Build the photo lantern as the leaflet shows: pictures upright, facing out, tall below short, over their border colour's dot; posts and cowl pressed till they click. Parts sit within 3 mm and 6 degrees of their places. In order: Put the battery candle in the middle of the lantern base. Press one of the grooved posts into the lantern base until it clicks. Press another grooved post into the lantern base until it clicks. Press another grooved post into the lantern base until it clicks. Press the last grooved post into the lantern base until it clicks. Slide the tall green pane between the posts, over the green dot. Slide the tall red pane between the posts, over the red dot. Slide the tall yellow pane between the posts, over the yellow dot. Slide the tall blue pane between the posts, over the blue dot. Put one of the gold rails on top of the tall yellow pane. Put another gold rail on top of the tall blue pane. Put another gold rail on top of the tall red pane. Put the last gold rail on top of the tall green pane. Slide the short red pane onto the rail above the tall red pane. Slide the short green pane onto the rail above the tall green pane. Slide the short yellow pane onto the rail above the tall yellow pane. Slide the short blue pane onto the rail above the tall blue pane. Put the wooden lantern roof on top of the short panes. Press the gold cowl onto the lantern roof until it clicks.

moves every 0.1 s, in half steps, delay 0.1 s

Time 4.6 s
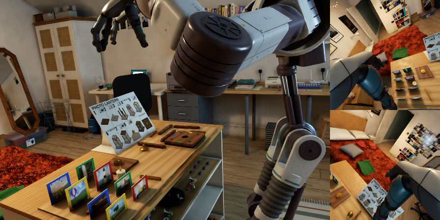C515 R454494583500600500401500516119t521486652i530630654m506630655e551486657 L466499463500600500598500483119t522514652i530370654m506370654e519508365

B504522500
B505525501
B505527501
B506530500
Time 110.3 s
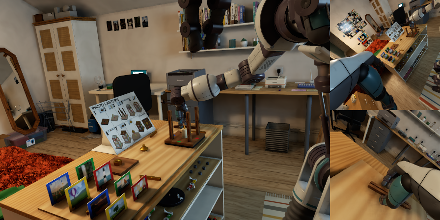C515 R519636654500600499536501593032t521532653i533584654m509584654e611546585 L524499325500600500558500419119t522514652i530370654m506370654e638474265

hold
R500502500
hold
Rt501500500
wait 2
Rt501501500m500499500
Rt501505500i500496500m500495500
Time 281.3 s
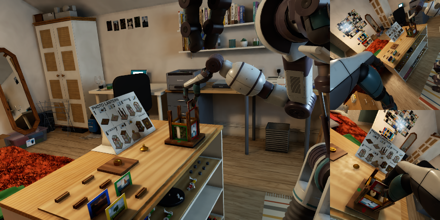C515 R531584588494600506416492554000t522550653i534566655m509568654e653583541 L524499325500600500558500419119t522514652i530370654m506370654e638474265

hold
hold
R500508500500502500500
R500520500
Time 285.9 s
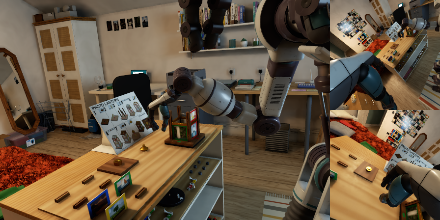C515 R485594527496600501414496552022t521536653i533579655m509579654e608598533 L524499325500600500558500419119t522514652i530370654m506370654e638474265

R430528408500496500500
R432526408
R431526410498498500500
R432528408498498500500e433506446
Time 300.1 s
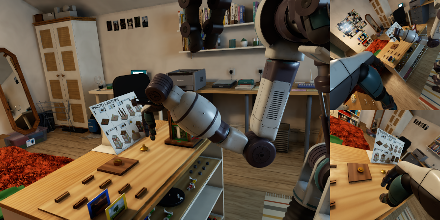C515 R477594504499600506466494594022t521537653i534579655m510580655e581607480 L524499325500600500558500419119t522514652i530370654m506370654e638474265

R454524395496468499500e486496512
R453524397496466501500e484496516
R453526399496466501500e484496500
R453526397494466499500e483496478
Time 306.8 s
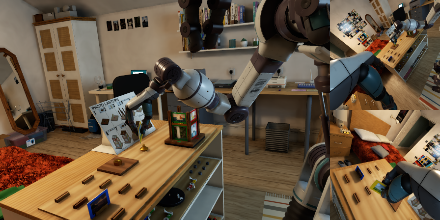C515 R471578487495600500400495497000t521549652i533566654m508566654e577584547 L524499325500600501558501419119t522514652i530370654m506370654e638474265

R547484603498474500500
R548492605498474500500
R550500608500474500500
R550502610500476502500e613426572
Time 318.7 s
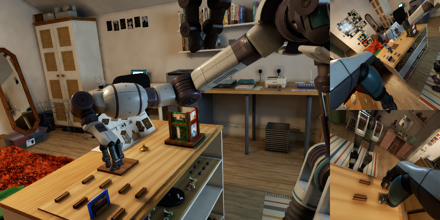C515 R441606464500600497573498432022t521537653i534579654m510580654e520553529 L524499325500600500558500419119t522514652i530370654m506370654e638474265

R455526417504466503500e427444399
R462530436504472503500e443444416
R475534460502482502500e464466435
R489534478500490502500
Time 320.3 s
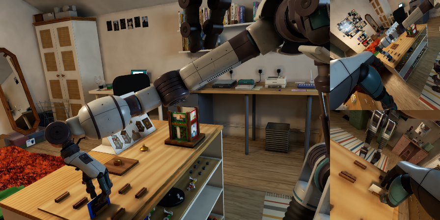C515 R431626447500600500587500451022t521537653i534579654m510580654e504545498 L524499325500600500558500419119t522514652i530370654m506370654e638474265

R500526502
R500510500
hold
hold
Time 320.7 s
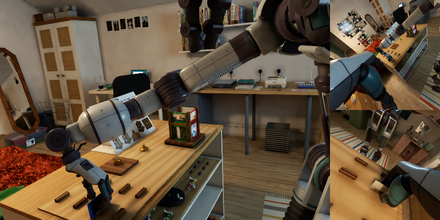C515 R431631448500600500587500451022t521537653i534579654m510580654e504546494 L524499325500600500558500419119t522514652i530370654m506370654e638474265

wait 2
Rt500504500i500497500m500497500
Rt500505500i500496500m500495500
Rt500505500i500496500
Rt500504500i500496500m500495500
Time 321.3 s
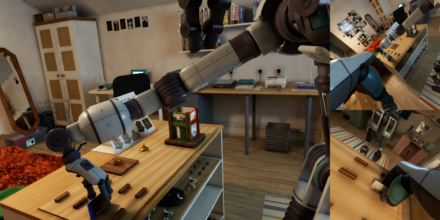C515 R431631448500600500587500451017t521540653i534577654m510577654e504547494 L524499325500600500558500419119t522514652i530370654m506370654e638474265

Rt500504500i500496500m500495500
Rt500504500i500496500m500495500
Rt500504500i500495500m500495500
Rt500504500i500495500m500495500
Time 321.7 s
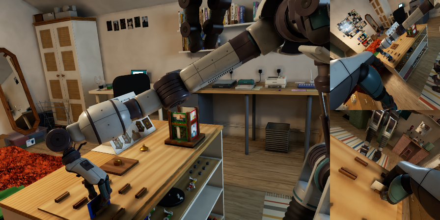C515 R431631448500600500587500451006t521545653i534572654m510571654e504547495 L524499325500600500558500419119t522514652i530370654m506370654e638474265

Rt500504500i499495500m499500500
Rt500504500i499495500
R500498500t500504498i499498499m499496498
R500494500t501513495i498494497m500491497
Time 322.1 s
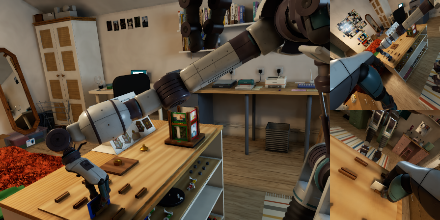C515 R431631447500600500587500451000t521548654i534568655m509569655e504547495 L524499325500600500558501419119t522514652i530370654m506370654e638474265

R500484500t502521491i498490495m499488495
R498472500t503522491i498490496
R498466500i498490496m499489495
R500470502
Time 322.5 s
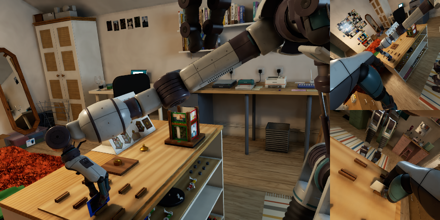C515 R431628447500600500587500451000t521550652i534567654m509567654e504546496 L524499325500600500558501419119t522514652i530370654m506370654e638474265

R502482502
R500492500
hold
hold
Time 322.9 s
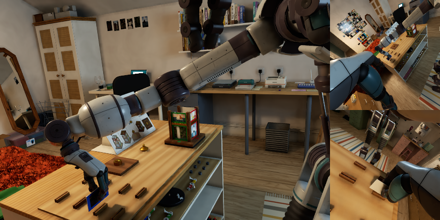C515 R431624448500600500587500451000t521550652i534567654m510567655e504545499 L524499325500600500558500419119t522514652i530370654m506370654e638474265

hold
hold
R502498502500502500500
R505494509500506500500
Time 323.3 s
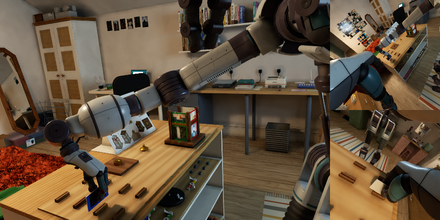C515 R431623447500600500587500451000t521550652i534567654m510567655e504545499 L524499325500600500558500419119t522514652i530370654m506370654e638474265

R508490517500510500500e510502542
R516482534500520502500e522508574
R525474552500530502500e539514602
R533464567498538502500
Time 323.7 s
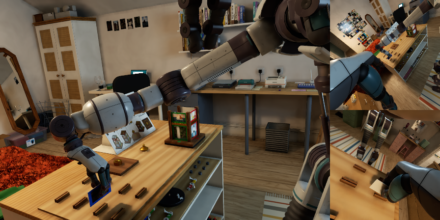C515 R433621452499600501582501442000t521550652i534567654m510567655e506546507 L524499324500600501558501419119t522514652i530370654m506370654e638474265

R537462572498542502500
R536460574498544502500
R535460571498544502500
R535460571498544502500m498488494
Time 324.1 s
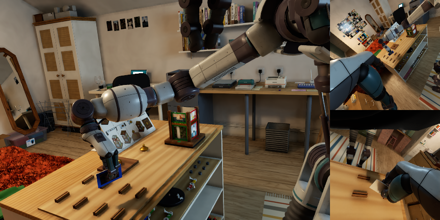C515 R441613466497600501562502421000t521550652i534567654m510567655e518549530 L524499325500600501558501419119t522514652i530370654m506370654e638474265

R537460572498544502500e575498601
R536460574498544502500
R536458574498544502500
R537462572498544502500
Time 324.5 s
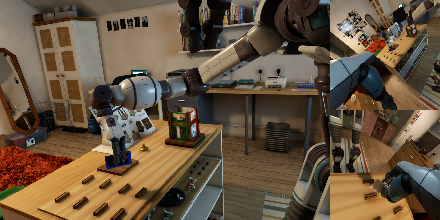C515 R448604480496600502535503406000t521550652i533567654m509566654e533549551 L524499325500600501558501419119t522514652i530370654m506370654e638474265

R535460571498542502500
R535460571498542502500
R535460569500544502500
R535462569499544504500
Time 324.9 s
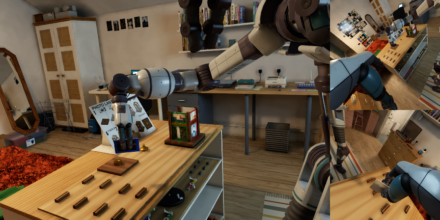C515 R455596495495600502505502400000t521550652i533567654m509566654e549547567 L524499325500600501558501419119t522514652i530370654m506370654e638474265

R535462569499542504500e584464564
R535462571497542504500e584458562
R535460571498544502500
R535460571498544502500
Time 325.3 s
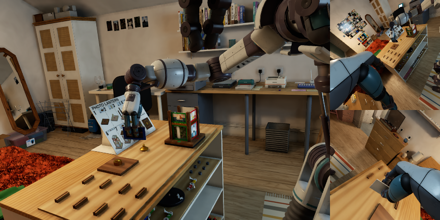C515 R462588509494600504474502403000t521550652i533567654m509566654e567540580 L524499325500600501558501419119t522514652i530370654m506370654e638474265

R533460569499542504500
R535462569499542504500
R535462569500542502500
R535464571500544502500
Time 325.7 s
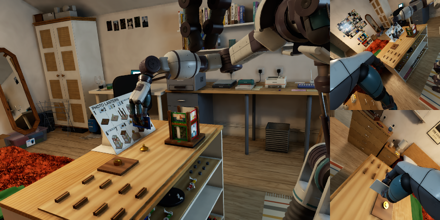C515 R469580523493600505446501416000t521550652i533567654m509566654e584530589 L524499325500600501558501419119t522514652i530370654m506370654e638474265

R537472572499544504500
R538482574499542504500
R538490578499542504500
R538496580500542502500
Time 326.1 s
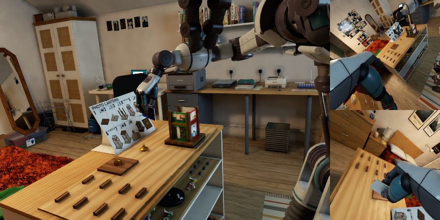C515 R476575538493600507423499436000t521550652i533567654m509566654e600517596 L524499325500600501558501419119t522514652i530370654m506370654e638474265

R540500580500542502500
R540500580500544502500
R540500578499544504500t502520492i498491496
R538500578499544504500
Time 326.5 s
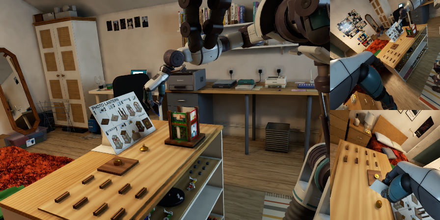C515 R484575554495600508407498462000t521550652i533567654m509566654e614501598 L524499325500600500558501419119t522514652i530370654m506370654e638474265

R540500578499542504500
R540500578500542502500
R540500580502542502500
R538500580502544502500
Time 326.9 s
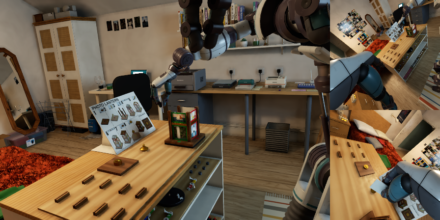C515 R492575570495600509400496491000t521550652i533567654m509566654e624485598 L524499325500600500558501419119t522514652i530370654m506370654e638474265

R538500580502544502500e531458492
R538498580500544502500e527468492
R538498580500544502500
R540504578502544502500
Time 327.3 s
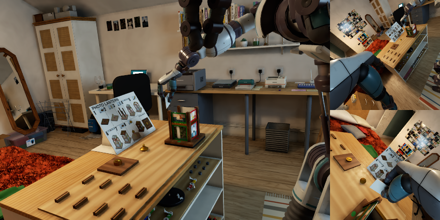C515 R500575587497599510403495522000t521550652i533567654m509566654e630475596 L524499325500600500559501419119t522514652i530370654m506370654e638474265

R536504574502540502500
R530510561502532502500
R520518543502524502500
R511520524502514500500
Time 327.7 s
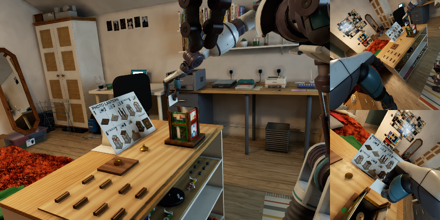C515 R507577600497599510411493546000t521550652i533567654m509566654e633471595 L524499325500600500558501419119t522514652i530370654m506370654e638474265

R503518508
R500512500
hold
hold
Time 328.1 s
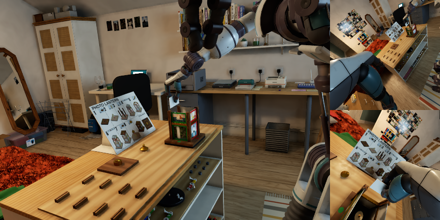C515 R507580602498599511413493550000t521550652i533567654m509566654e633472595 L524499325500600500558500419119t522514652i530370654m506370654e638474265

hold
R499504496500498500500
R499506496500496500500
R499508496502496500500
R498506498502496502500
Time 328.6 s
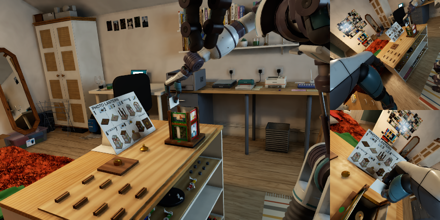C515 R507580602498599511413493548000t521550652i533567654m509566654e633473595 L524499325500600500558500419119t522514652i530370654m506370654e638474265

R500508498500498502500
R500510500t502519493m499488493
R498510498
R496508497
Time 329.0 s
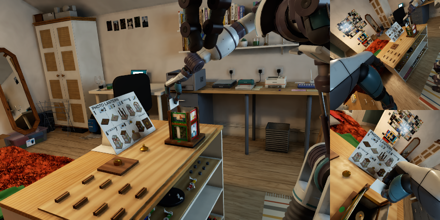C515 R507582601497599511412492547000t521550652i533567654m509566654e633473595 L524499325500600500558500419119t522514652i530370654m506370654e638474265

R498506498
R500508500498500500500
R504508503494500503500
R503508504491500505500
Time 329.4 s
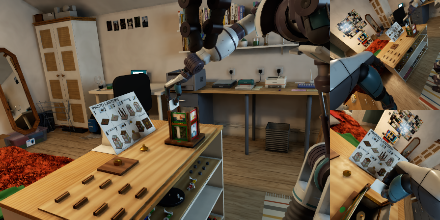C515 R507584601497599511412492547000t521550653i533567654m510566654e632474595 L524499325500600500558500419119t522514652i530370654m506370654e638474265

R503506504
R502504502498500502500
hold
hold
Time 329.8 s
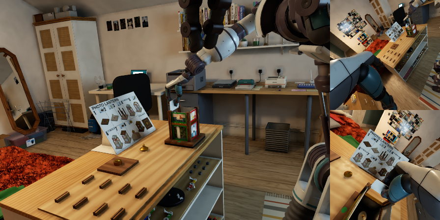C515 R507585602495600507412492547000t521550652i533567654m510566654e632474595 L524499325500600500558500419119t522514652i530370654m506370654e638474265

hold
R500508500498500500500
R500520502496500497500
R500542502494500497500
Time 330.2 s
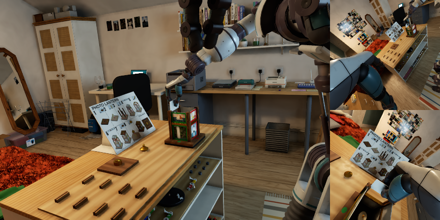C515 R507586602495600506412492547000t521550652i533567654m510566654e632474595 L524499325500600500558501419119t522514652i530370654m506370654e638474265

R498556502
R500558502496500497500
R500546500
R500528500500500500500
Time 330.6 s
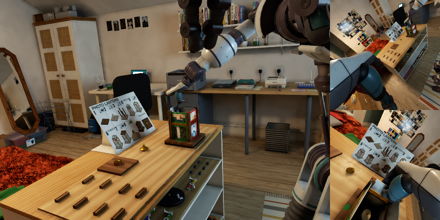C515 R507596602497600503412495547000t521550653i533567654m510566654e629479596 L524499325500600500558500419119t522514652i530370654m506370654e638474265

R500516498
R500506500
hold
hold
